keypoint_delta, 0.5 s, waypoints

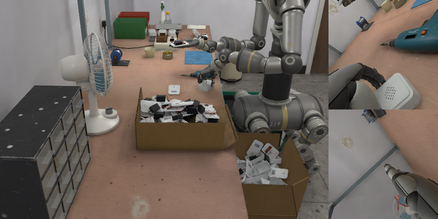R 91 550 1884, -50 -83 -23, -81 55 -22, 25, tips 47 87 62, 22 121 81, 3 129 85, -15 122 82, -33 103 72. L 217 762 1678, -2 100 1, 87 2 -50, 48, tips 13 -7 105, 19 -68 105, 5 -68 105, -8 -34 50, -17 -33 47. Camera 1533, 0 48 88, 100 1 0

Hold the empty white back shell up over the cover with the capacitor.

R500500500496502499503497501t499501500i500500500m500499501r500500500l500500500 L500488500489500507514501492t501475496i499512498m500512498r500499497l500500497
